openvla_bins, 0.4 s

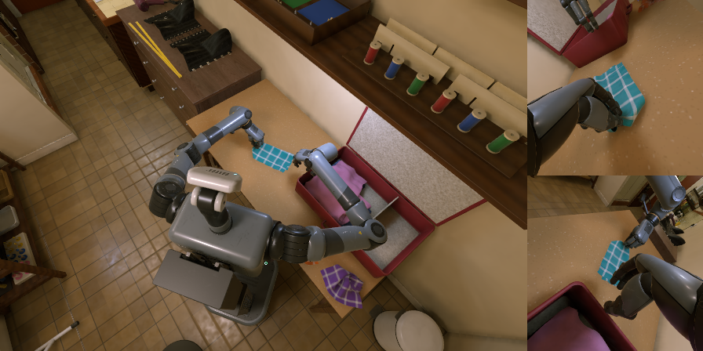R 192 -44 1248, 14 44 89, -79 -49 37, 34, tips 16 21 123, 26 72 125, 6 72 125, -13 40 67. L -43 -168 1424, -2 48 88, -92 -36 18, 0, tips 17 -39 124, 24 -55 123, 6 -50 125, -14 -43 57. Base. Camera 1218, 0 -47 -88

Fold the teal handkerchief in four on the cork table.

99 128 157 131 139 109 91 128 128 128 128 128 128 128 128 128 128 128 128 128 128 128 128 128 128 0 128 128 128 128 128 128 128 128 128 128 128 128 128 128 128
